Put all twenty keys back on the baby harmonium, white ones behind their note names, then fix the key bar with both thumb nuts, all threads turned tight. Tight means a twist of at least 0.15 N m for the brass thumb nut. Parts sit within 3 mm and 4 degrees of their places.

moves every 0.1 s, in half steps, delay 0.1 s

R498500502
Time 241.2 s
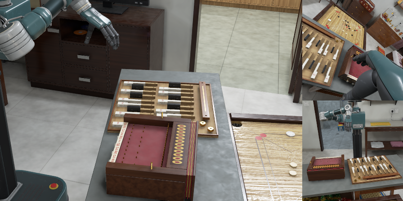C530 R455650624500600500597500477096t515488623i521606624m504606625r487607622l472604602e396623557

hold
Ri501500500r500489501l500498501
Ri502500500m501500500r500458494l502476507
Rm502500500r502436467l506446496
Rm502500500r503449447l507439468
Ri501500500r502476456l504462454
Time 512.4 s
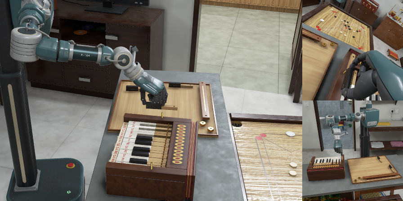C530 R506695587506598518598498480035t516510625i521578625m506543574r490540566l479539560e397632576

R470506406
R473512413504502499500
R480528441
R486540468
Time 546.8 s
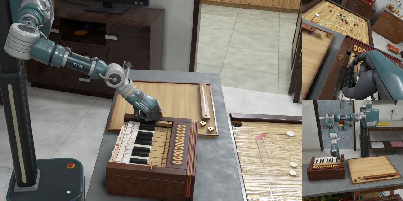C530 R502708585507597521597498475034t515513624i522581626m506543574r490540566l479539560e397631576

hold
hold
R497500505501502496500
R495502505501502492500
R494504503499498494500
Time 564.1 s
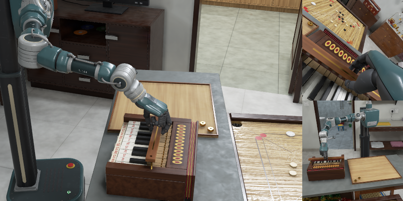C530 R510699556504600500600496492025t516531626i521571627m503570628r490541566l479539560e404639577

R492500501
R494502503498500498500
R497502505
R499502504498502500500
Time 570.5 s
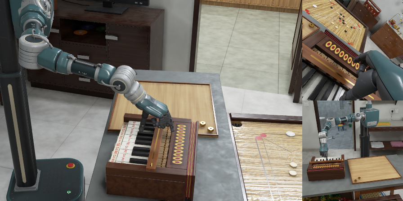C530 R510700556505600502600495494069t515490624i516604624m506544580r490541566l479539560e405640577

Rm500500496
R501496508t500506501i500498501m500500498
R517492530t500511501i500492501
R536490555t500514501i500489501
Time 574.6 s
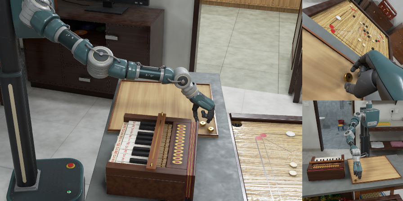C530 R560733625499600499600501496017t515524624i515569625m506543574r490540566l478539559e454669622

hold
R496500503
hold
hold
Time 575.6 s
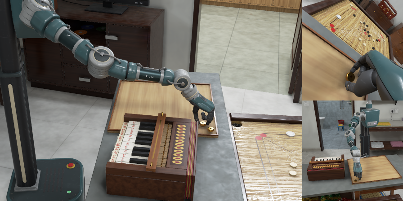C530 R560734626500600500600500496011t515529625i515567625m506543574r490540566l478539559e454669623

Rt501505499i501495499m500500499r500500499
Rt501512497i502489497m500500497r500500497l501500498
Rt502519494i503485495
Ri502485495m500500497r500500497l501501497
Rt501515496i501486496m500500497r500500497
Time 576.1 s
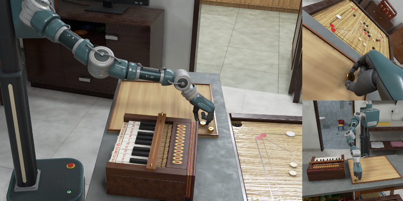C530 R560734626500600500600500496008t515531624i516565625m506543572r490540563l479539557e454669623

Rt500508498i500492498m500500497l500500498
Rt501508498m500500497r500500497l500500498
Rm500500497l500500498
R496492501m500500497r500500497l500501498
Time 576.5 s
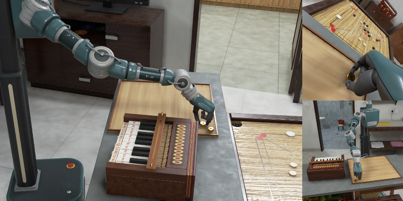C530 R560734626500600500600500496009t515531624i515565625m506543568r491540560l479540555e454669623

R496484501
R496470503m500500497r499501498l500501498
R496458503e499480484
R496460503e500482488
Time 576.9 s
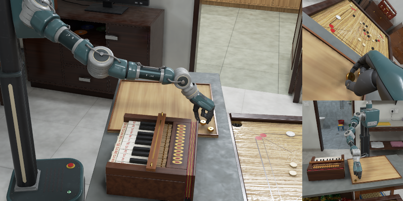C530 R560730626500600500600500496009t515531624i515565625m506544564r490541558l479541552e453667620

R496478501m500501499r500501499l500501499e502490498
hold
R496498503
Rt500508498r500502499
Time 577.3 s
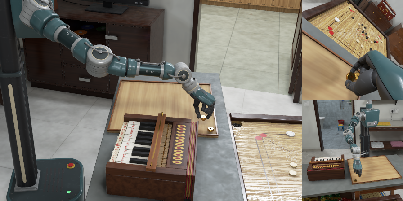C530 R560726626500600500600500496009t515531624i515565625m506544563r490542556l478542551e453666619

hold
R494488501
R494472499
R491452497500498498500
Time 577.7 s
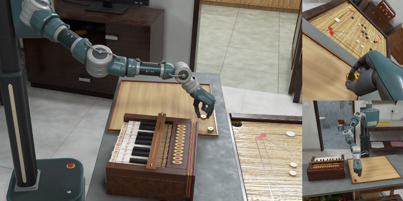C530 R559724625499600499600501496009t515530624i515565625m506544563r490543556l478542551e452665618

R489438496
R487424492
R484412490
R473408484502498500500
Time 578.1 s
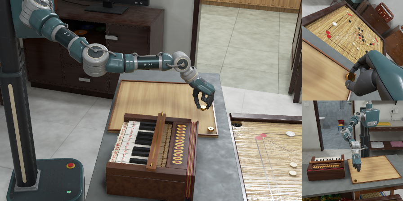C530 R557709624500600499600500497009t515530624i515565625m506544563r490543556l478542551e450661611

R459414470
R442434455502496500500t501509497i502491497m500501500
R428460443502492500500t501512497i502489497
R419482439502492500500t501514496i502487496e428480431
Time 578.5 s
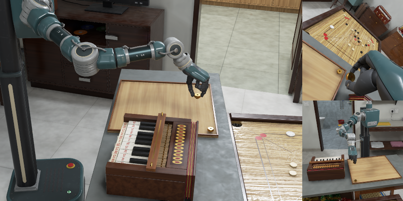C530 R546695614501600500600499500009t515531624i516565625m506545563r490543556l478542551e439656598

R416494437500492500500t502516496i502485496
R419498439500492500500t502517495i503483495
R423498442502492500500t502519494i503481494
R431500449502494502500t502515495i502484495
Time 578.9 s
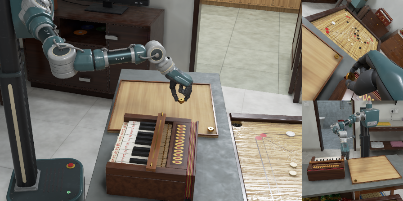C530 R529695601501600501600498506008t515532624i516564625m506545563r490543556l478542551e422651585

R440500455500496500500t501509497i500490497
R454498465500496500500t501507498i500492498
R463498474
R475498484
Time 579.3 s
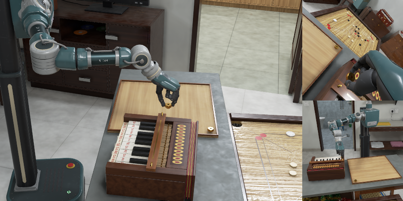C530 R519695592501600501600499508010t515530624i515565625m506545563r490543556l478542551e412645580

R487498494500498500500
hold
hold
hold
hold
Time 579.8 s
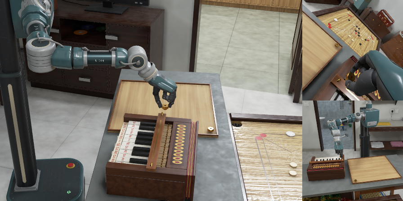C530 R517695591501600502600499509010t515530624i515565625m506545563r490543556l478542551e410644579

R498500502
hold
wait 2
R497498505
R495500507
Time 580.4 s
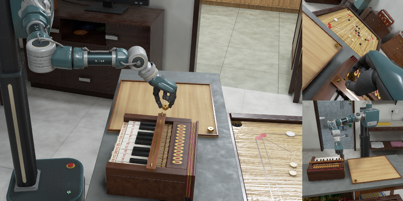C530 R518696591501600502600499509010t515530624i515565625m506545563r490543556l478542551e410644579

R493502509
R491504510
R489504510
R489504510
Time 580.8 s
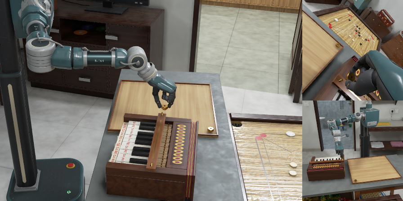C530 R517697593501600501600499509010t515530624i515565625m506545563r490543556l478542551e409643579

R491502510
R491502510
R492504512
R493506509
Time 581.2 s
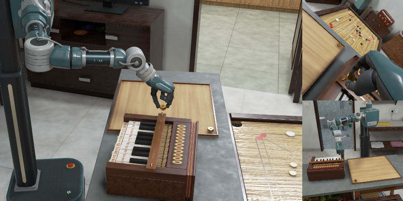C530 R515698594501600502600499509010t515530624i515565625m506545563r490543556l478542551e408643579

R495508505
R496508503
R500508500
R502508500
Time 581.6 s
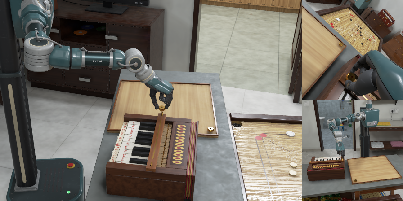C530 R514700595501600502600499509010t515530624i515565625m506545563r490543556l478542551e408643579

R500506500
R496506503498500500500
R496508503
R497510505
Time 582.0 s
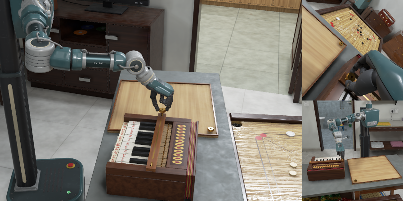C530 R515702595501600501600499509010t515531624i515565625m506545563r490543556l478542551e409644579

R496510503
R496508503
R496494503
hold
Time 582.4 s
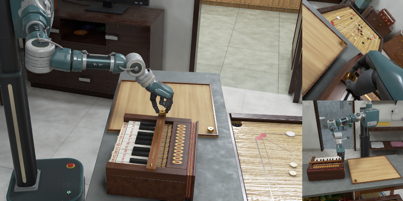C530 R515704595501600501600499509008t515532624i515565625m506545563r490543556l478542551e409644579

Ri501490497
hold
hold
hold
Ri501493498m500500501r500500501l500500501
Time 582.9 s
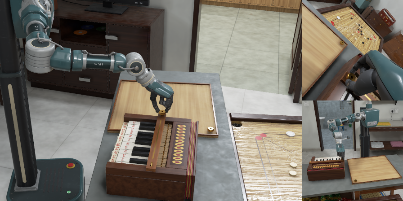C530 R515703595501600501600499509008t516532624i515564625m506545563r490543556l478542551e409644579

Rt500497500i500504500m500500502r500499502
Rt499495500i501505500m500500503l500499502
Rt494496500i505504500m500500503r500499502l501499502
Rt489501500i511499500r500500502l501499502
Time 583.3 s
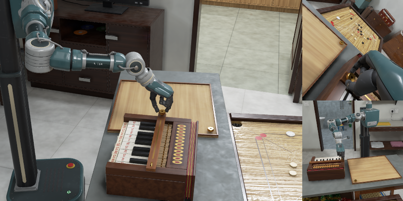C530 R515703595501600501600499509013t515529624i516567625m506545565r490542558l478542553e409644579

Rt486505500i513495500m500500502r500500502
Rt490507500i510493500l500500501
Rt498509500i503492500m500500502r500500501l500500501
Rt505511499i496489498r500500501l500500501
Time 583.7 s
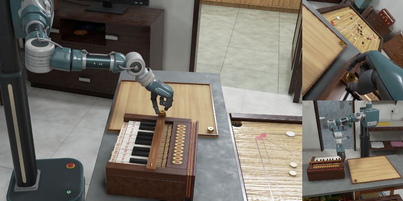C530 R515703595501600501600499509006t501533624i530563625m506545567r490542560l478541555e409644579

Rt509513498i493487496
Rt511509499i495492498r500500501
hold
Rt510507498i497496498m500500501l500500501
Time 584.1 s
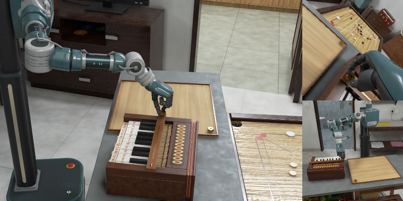C530 R514702595501600501600499509000t504537624i525555624m506545569r490542561l478541555e409644579

Rt510508497i496496497
Rt510508497i495495497
Rt510509496i495494497
Rt510510496i496494497
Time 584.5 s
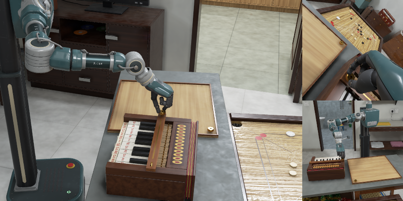C530 R515702595501600501600499509002t509535624i522558624m506545569r490542561l478541556e409644579

Ri497493497
Rt507510497i498492498l501500500
Rt501494501i497505501
Rt500491501i498508501
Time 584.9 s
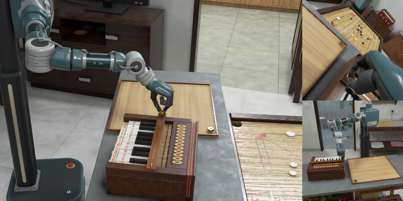C530 R515702595501600501600499509000t516537623i517560625m506545569r490542561l478541556e409644579

Rt499490501i499509501
Rt496494500i503506500
Rt490499500i508501500r500500501
Rt486504500i512496500
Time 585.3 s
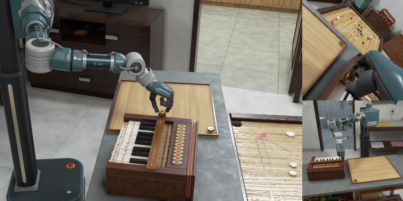C530 R515703595501600501600499509014t514528624i517568625m506545569r490542561l479541556e409644579

Rt487506500i512494500
Rt495508500i506492499
Rt503510499i499490498
Rt509513499i494488497
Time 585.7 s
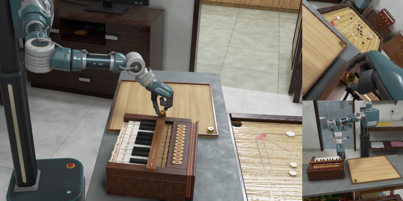C530 R515703595501600501600499509004t501534624i530561625m506545569r490542562l479541556e409644579

Rt512510499
Ri496494498
Ri497496498
R501502504t509507498i496496498
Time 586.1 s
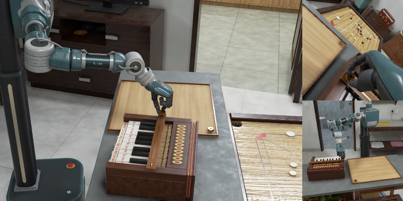C530 R514702595501600501600499509000t506537624i525555624m506545569r490542562l479541556e409644579

R501502504t510508497i496496498
Rt510509497i495495498
Rt510510496i495494497
Rt510510496i496494497
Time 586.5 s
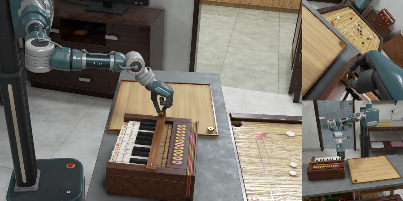C530 R515702595501600501600499509002t510535624i521558624m506545569r490542562l479541556e409644579

Ri497493497
Rt502495501i497505501
Rt500493501i497507501
Rt500491501i499509501
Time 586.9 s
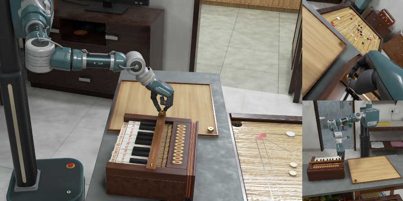C530 R515702595501600501600499509002t516536623i516561624m506545569r490542562l479541556e409644579

Rt498493500i501507500
Rt493497500i507502500
Rt487502500i511498500
Rt486506500i513494500
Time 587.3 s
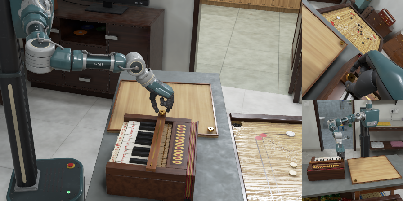C530 R515703595501600501600499509014t512528624i520568625m506545570r490542562l479541556e409644579

Rt491508500i508493500
Rt499509500i501491499
Rt507512499i495489498
Rt510514498i494488497
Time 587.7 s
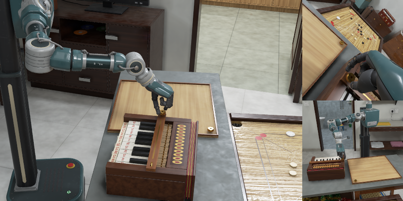C530 R515703595501600501600499509003t501534624i529559625m506545570r490542562l479541556e409644579

Rt511510499i496493498
Ri497495498
Rt510508498i497496498
Rt510509497i496496498
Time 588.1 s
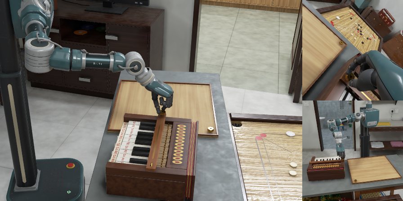C530 R514702595501600501600499509000t505536625i525555624m506545570r490542562l479541556e409644579

Rt511509496i495496497
Rt511510496i495495497
Rt510510496i496494497
Rt508510496i497493497
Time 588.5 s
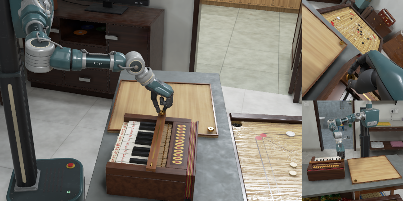C530 R515702595501600501600499509001t512536624i520559624m506545570r490542562l479541556e409644579

Ri498493498
Rt500494501i497506501
Rt500491501i498509501
Rt498491501i499509501
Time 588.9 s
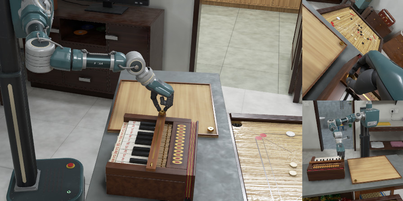C530 R515702595501600501600499509003t516536623i516561624m506545570r490542562l479541556e409644579

Rt495494500i504505500
Rt489500500i510500500
Rt486505500i513496500
Rt488507500i511494500
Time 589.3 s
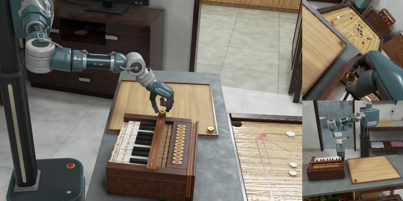C530 R515703595501600501600499509013t508529624i522568625m506545570r490542562l479541556e409644579

Rt496508500i504492500
Rt504511499i497489498
Rt510513499i494487497
Rt512510499i495491497
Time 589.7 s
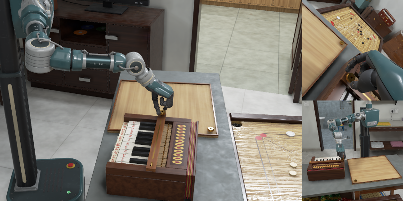C530 R515703595501600501600499509001t502535624i527557624m506545570r490542562l479541556e409644579

hold
Rt510508498i497496498
Rt509508497i496496498
Rt510508497i495496498
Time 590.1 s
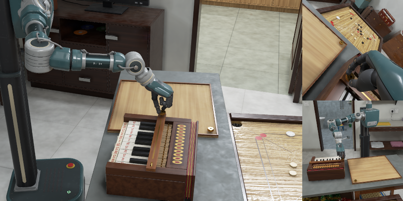C530 R514702595501600501600499509000t506536625i525555624m506545570r490542562l479541556e409644579

Rt510509496i495496497
Rt510510496i496495497
Rt509510496i497494497
R498504500i497493498
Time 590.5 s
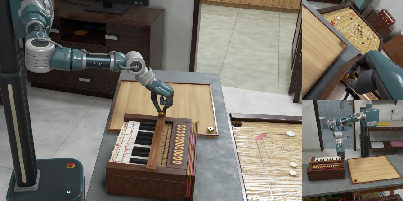C530 R515702595501600501600499509000t514537623i519559624m506545570r490542562l479541556e409644579

Rt501495501i496505501
Rt500492501i497508501
Rt500491501i499509501
Rt497493501i502507501
